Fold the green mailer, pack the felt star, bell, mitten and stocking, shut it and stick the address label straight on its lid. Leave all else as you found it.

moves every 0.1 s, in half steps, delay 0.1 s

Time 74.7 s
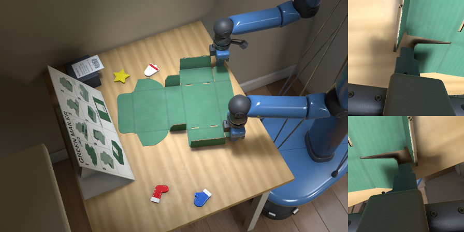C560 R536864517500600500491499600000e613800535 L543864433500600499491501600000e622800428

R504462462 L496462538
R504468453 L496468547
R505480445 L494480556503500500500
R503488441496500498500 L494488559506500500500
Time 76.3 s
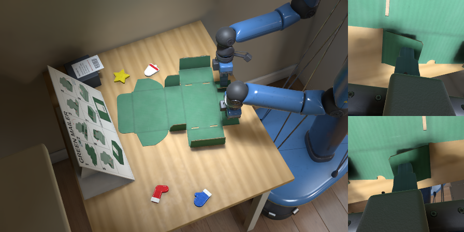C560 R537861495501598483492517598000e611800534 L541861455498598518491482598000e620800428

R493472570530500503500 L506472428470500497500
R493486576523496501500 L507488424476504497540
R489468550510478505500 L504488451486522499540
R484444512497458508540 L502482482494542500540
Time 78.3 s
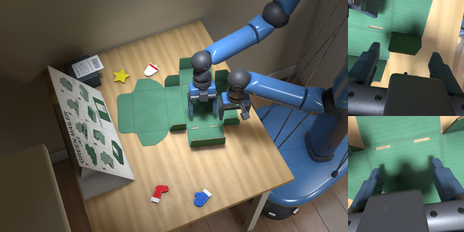C560 R515862458503594466400500491080e582792517 L542852448500600500600500509080e619800428

L500500500
hold
hold
R497500500 L500502500
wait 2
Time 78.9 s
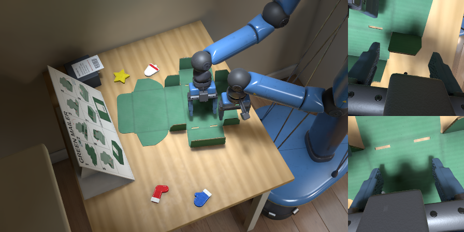C560 R515862458503594466400500492080e581792517 L542852448500600500600500509080e619800428

hold
R500516500500498500500 L499518499
R499530501 L497536500500498500500
R499530501 L499542501
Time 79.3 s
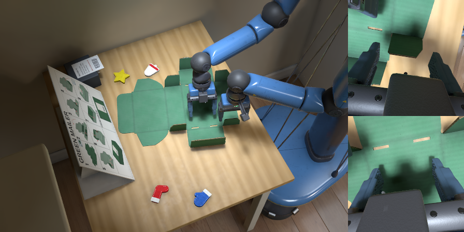C560 R514866458503594466400500491080e580792517 L542858448500600500600500510080e619800428

R499524501 L497538500
R501520501 L493526498
R503518503 L489514499
R505522503 L489506499
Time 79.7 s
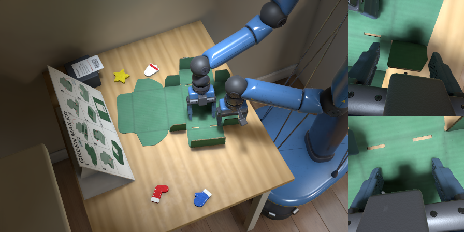C560 R514869458503594466400500491080e579791516 L540862448500600500600500510080e618799429

R507528505 L487502498
R507530505 L485496498
L485490498
L480486499
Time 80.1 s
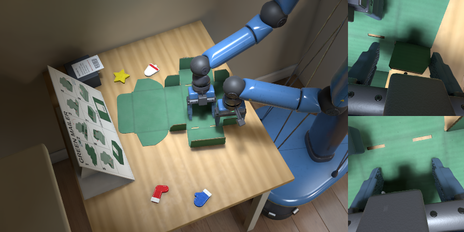C560 R514869458503594466400500491080e578791516 L539861447501600500600499510081e616799429

L475482499
L468478497
L462478496
L456482496
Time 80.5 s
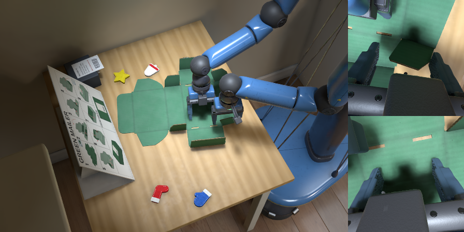C560 R514869458503594466400500491080e578791516 L534856447502600500600498510082e611799430

L452486494
L449490494
L448496496
L451504496
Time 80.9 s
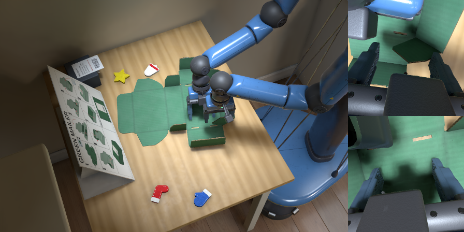C560 R514869458503594466400500491080e578791516 L526853446502600500600498509081e603797431

L455510495
L461514495
L466516495
L476518497
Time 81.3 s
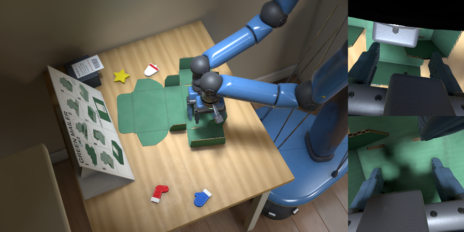C560 R514869458503594466400500491080e578791516 L519854446501600500600499510080e596795432

R505526503500500500460 L485516498
R504510502492500500460 L490514498
R501488504485500498460
R500464518
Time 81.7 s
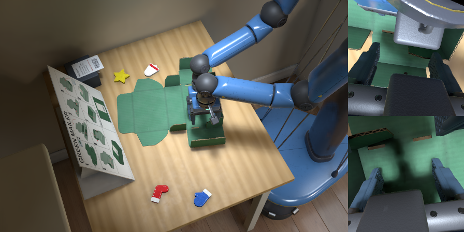C560 R514868459504592460400500491071e580792518 L516855446501600500600499510080e594795432

R498440531497500500460
R507420526503500500500
R519410515506500500500
R551430509506498500500
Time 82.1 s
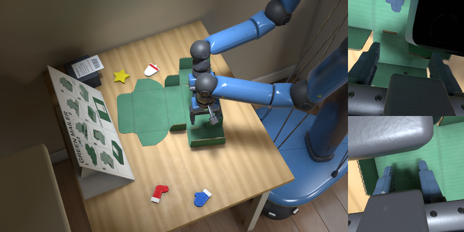C560 R516851464503592461400500491038e586795522 L516855446501600500600499510080e594795432

R578466506506500500500
R578512503506500500500
R562546501504500499500
R534564496504500499500
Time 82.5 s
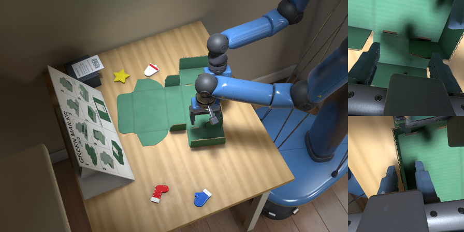C560 R533854465503593465400500491031e599798527 L516855446501600500600499510080e594795432

R507566493504500499489
R496556496
R496544498
R496530498
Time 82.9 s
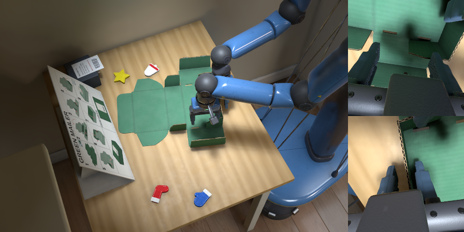C560 R533865464504594466400500491020e598798526 L516855446501600500600499510080e594795432

R497516500500500500480
R499506501
R501504501
R501506501
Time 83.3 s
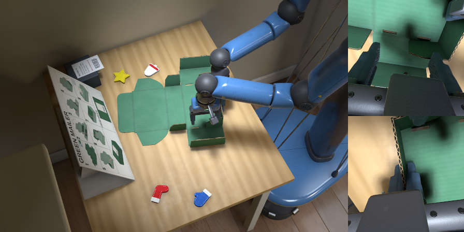C560 R532866464503594466400500491007e597798525 L516855446501600500600499510080e594795432

hold
R501510501
R501514501
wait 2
L501500499
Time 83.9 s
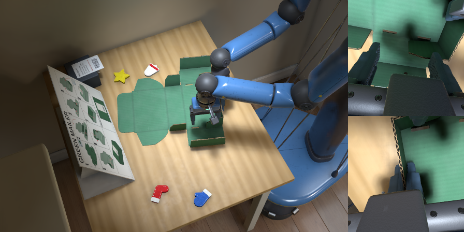C560 R532866464503594466400500491007e597798525 L516855446501600500600499510080e594795432

L497488500500500503512
L476478497
L451476496
L427488493
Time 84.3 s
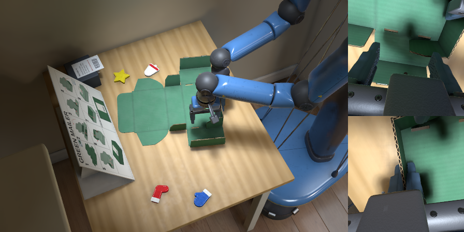C560 R532866464503594466400500491007e597798526 L511850445500600500600500510092e590794433

L413500492
L415504492500502500500
L431508495
L462526496500500500500
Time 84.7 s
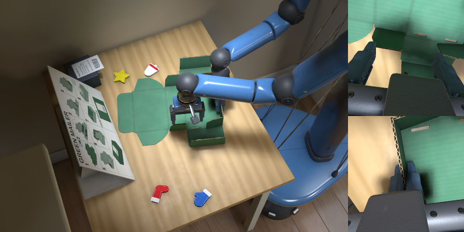C560 R532866464503594466400500491007e597798526 L494851444500600500600500509092e573785434

L487544498
L500548500
L501542501
L504530502
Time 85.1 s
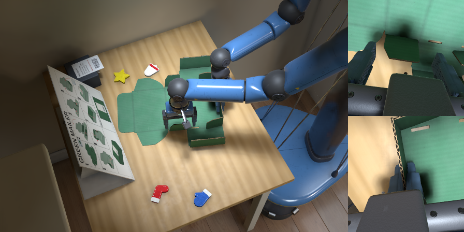C560 R532866464503594466400500491007e597798526 L493860443500600500600500509092e570783434

L508516500
L513508499
L514504501
L513498502
